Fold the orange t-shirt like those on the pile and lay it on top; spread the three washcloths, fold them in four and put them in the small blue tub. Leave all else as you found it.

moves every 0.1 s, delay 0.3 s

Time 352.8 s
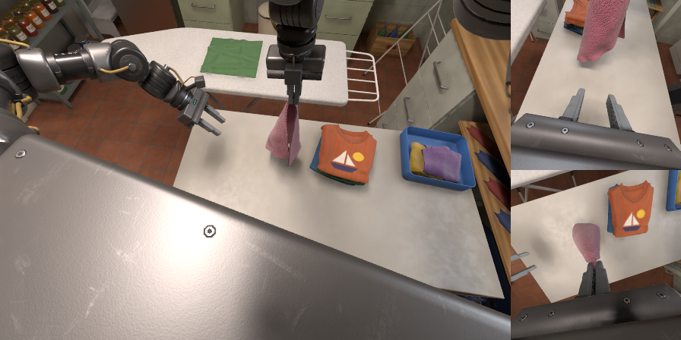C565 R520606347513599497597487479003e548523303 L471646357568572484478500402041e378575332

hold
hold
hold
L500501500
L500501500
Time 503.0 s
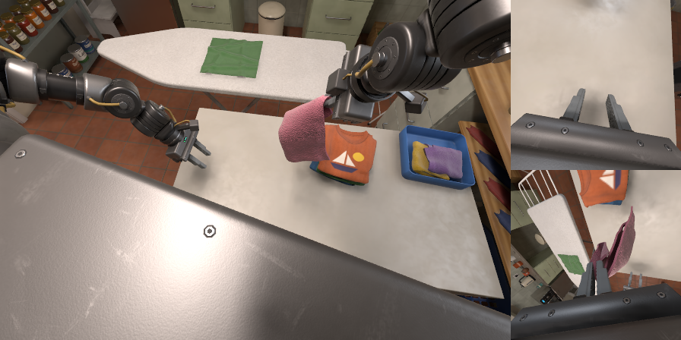C565 R533594333488586550481547414005e586492282 L455666336552585488478500402039e372570327

R495501507499502502500
hold
R501499499
hold
hold
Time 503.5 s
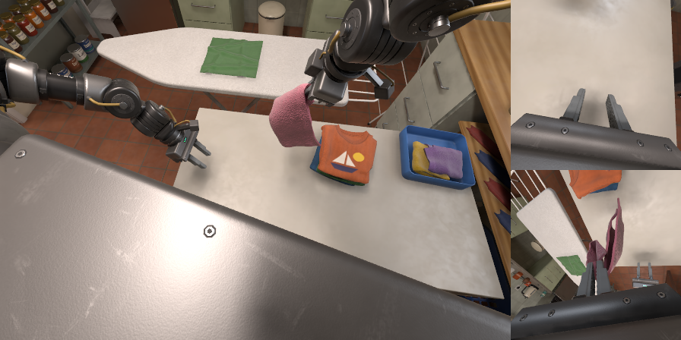C565 R526595342486588546470541414005e581497287 L455666335552585488478499402039e372570327

hold
hold
hold
hold
hold
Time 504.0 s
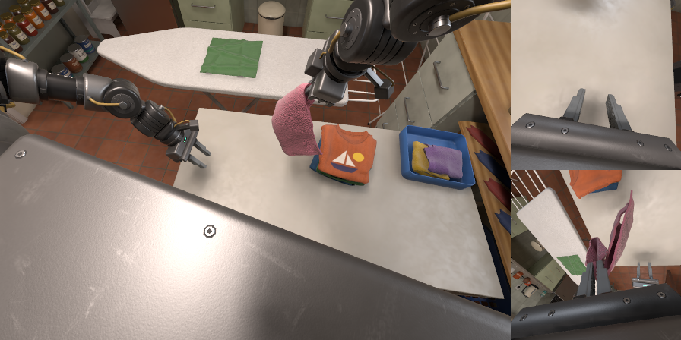C565 R526595342486588546470541414005e581497287 L455666336552585488478500402039e372570327

hold
hold
hold
hold
hold
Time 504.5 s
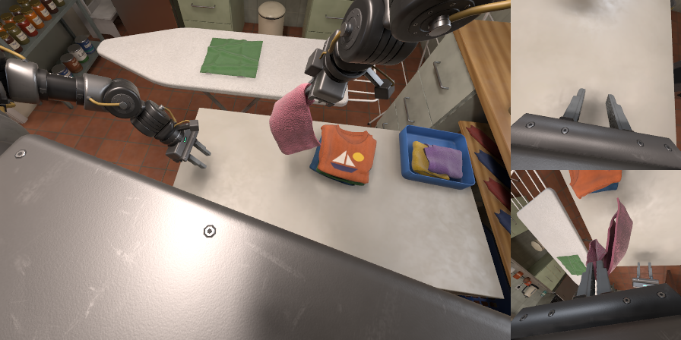C565 R526595342486587546470541414005e581497287 L455666336552585488478500402039e372570327

hold
hold
hold
hold
hold
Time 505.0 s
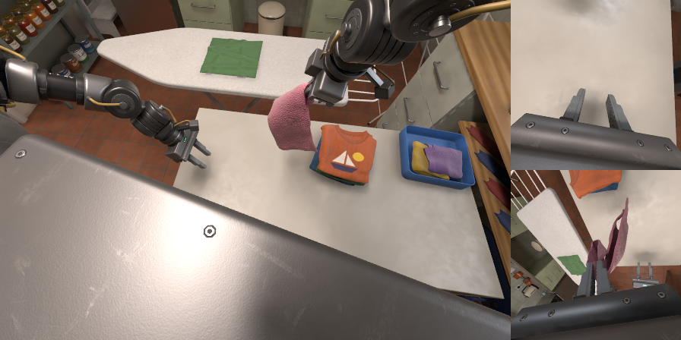C565 R526595342486587546470541414005e581497287 L455666336552585488478500402039e372570327

hold
hold
hold
hold
hold
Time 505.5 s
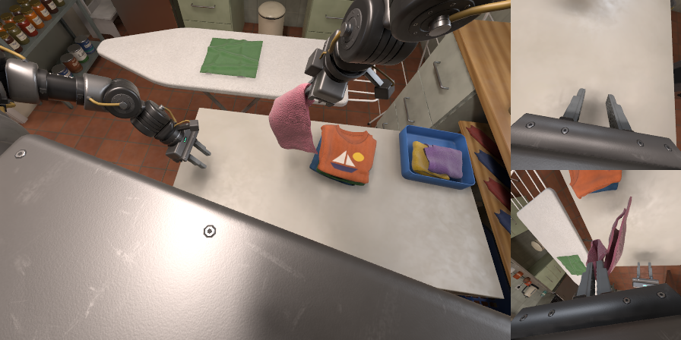C565 R526595342486587546470541414005e581497287 L455666336552585488478500402039e372570327

hold
hold
hold
hold
hold
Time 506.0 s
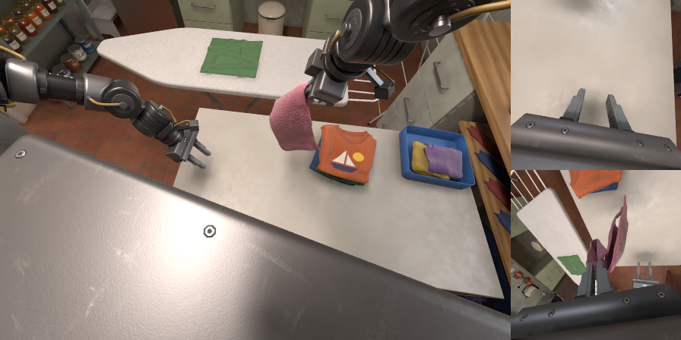C565 R526595342486587546470541414005e581497287 L455666336552585488478500402039e372570327

hold
hold
hold
hold
hold
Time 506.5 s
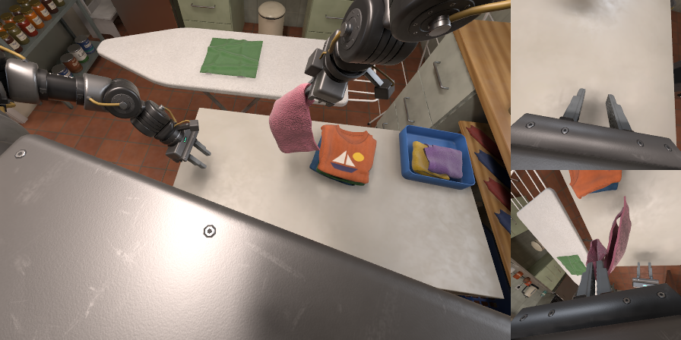C565 R526595342486587546470541414005e581497287 L455666336552585488478500402039e372570327

hold
hold
hold
hold
hold
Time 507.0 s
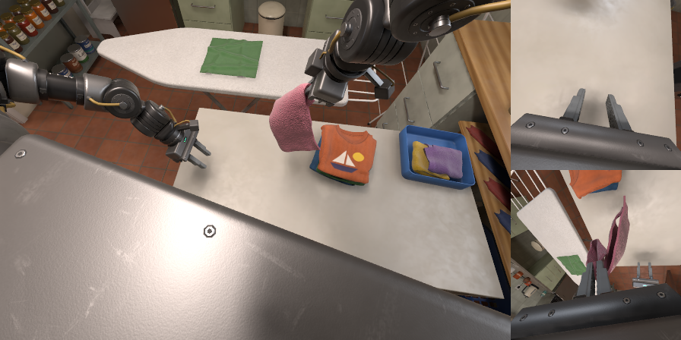C565 R526595342486587546470541414005e581497287 L455666336552585488478500402039e372570327

hold
hold
hold
hold
hold
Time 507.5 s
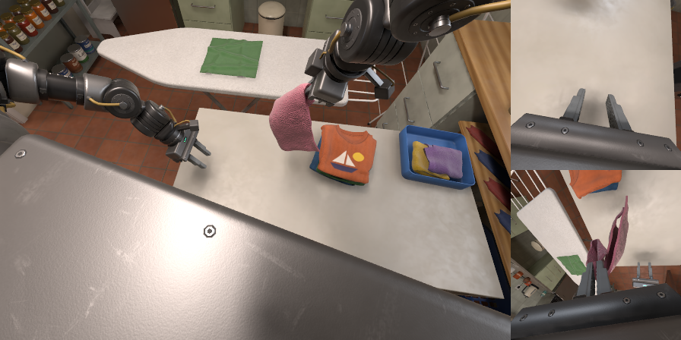C565 R526595342486587546470541414005e581497287 L455666336552585488478500402039e372570327

hold
hold
hold
hold
R500504506499507501500 L512492500501495498500
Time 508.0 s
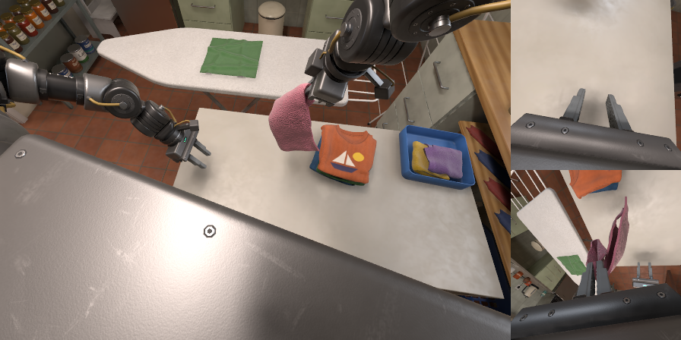C565 R526595342486587546470541414005e581497287 L455666336552585488478500402039e372570327

R499507513498513502500e485505507 L524485500501490497500
R498509516498516503500 L529482500501487496500
R498509516499516503500 L529482501502487496500
R499509514499516503500 L527483500502487496500
R499507514498516503500 L527483500502487496500
R499507513498517503500 L526484499501487496500e511503508
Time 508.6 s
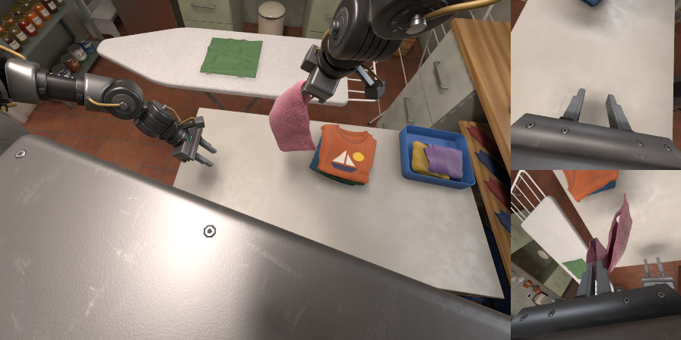C565 R526597346490588546457538418005e576499290 L463661336556583495489501401039e372570328

R499507513498517502500 L525485500501487496500
R499507513499516502500 L523486501501487496500
R498507512499516503500e484509507 L522486501502487496500
R499506511498516503500e485509506 L521487500502487497500
R499505510498516503500e490514508 L520488499502487497500
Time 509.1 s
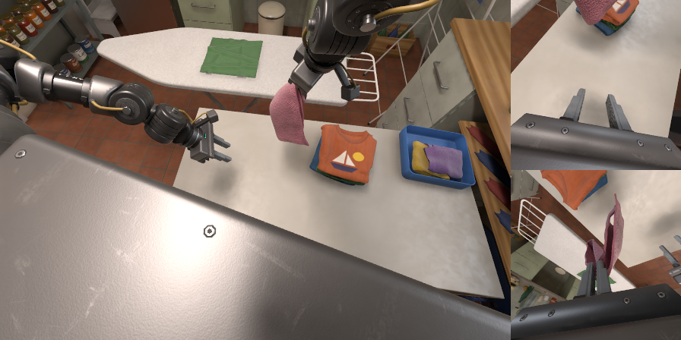C565 R525601354500589545433533434005e569504295 L476653336560579511513504401039e376572331

R499505510499516503500e493519509 L519488499501488496500
R500505510499516503500e492517508 L518489500501488496500
R500505509498516502500e490514506 L517490501502487496500
R499504508498516503500e489515507 L516490500502487496500
R499504507499516503500e491517507 L514491499502487496500
